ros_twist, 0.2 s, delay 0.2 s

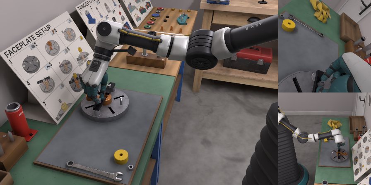R 522 -464 89, 0 -1 -100, 63 78 0, 4, tips 15 33 124, 15 61 125, 6 43 74, -10 40 66, -22 39 60. Base. Camera 520 268 633, -15 -80 -58, -98 19 0

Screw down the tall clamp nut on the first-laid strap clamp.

twist: {linear: {x: 0.000, y: -0.003, z: -0.001}, angular: {x: 0.02, y: 0.01, z: -1.26}}
gripper: {position: 0.000}
thumb: {thumb_x: 0.004, thumb_y: 0.013, thumb_z: -0.013}
index: {index_x: 0.003, index_y: -0.018, index_z: -0.012}
middle: {middle_x: 0.000, middle_y: 0.000, middle_z: 0.000}
ring: {ring_x: 0.000, ring_y: 0.000, ring_z: -0.005}
little: {little_x: 0.004, little_y: 0.000, little_z: -0.005}
cmd_vel: {linear: {x: 0.000, y: 0.000}, angular: {z: 0.00}}
